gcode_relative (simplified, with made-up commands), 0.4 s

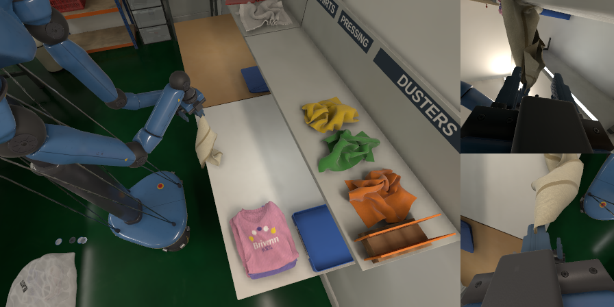R 490 78 232, 22 9 -97, -86 -46 -24, 3. L 441 202 95, 47 -88 4, 88 47 0, 50. Base. Camera 481 -612 1002, 10 50 -86, 97 -24 -3

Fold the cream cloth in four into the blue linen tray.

T1 G91 G1 X0.0 Y0.0 Z0.0 A0.0 B0.0 C0.0 S5.3
